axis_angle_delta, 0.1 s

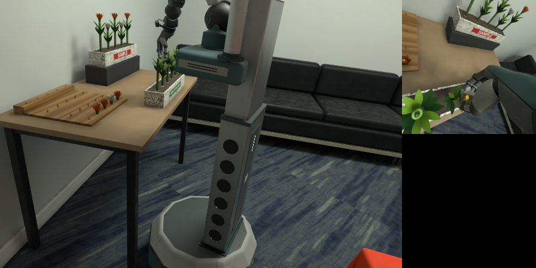R 454 -253 1001, -21 15 -97, 79 -55 -26, 26, tips 14 24 123, 23 64 125, 6 67 125. Base. Camera -341 1052 1281, 34 -84 -43, -90 -42 11

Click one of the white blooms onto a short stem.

position: 0.1 0.0 -0.3; rotation: 0.14 0.85 -0.50 0.1; gripper: 1.1; thumb: 0.2 1.9 -0.4; index: -0.1 -0.9 -0.2; middle: 0.0 -1.0 -0.3
base: 0.0 0.0 0.0
